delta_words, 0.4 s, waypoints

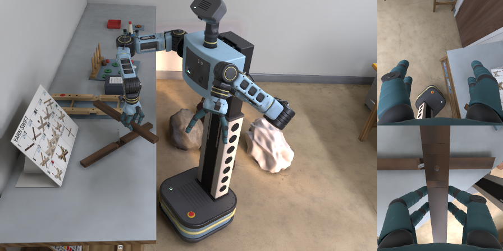R -192 1054 1338, 1 100 0, 66 0 75, 28, tips 19 -26 130, 19 19 131, -19 19 131, -19 -26 131. L 120 760 935, -21 88 -43, -97 -16 15, 112, tips 19 66 131, 19 -66 131, -19 -66 131, -19 66 131. Base. Camera 1196, 5 61 79, 100 -7 0

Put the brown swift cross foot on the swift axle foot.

R left 26 down 13 near 30 tipaway 0 close 15t500535483i500452459m500452460r500551463 L right 0 B500500500
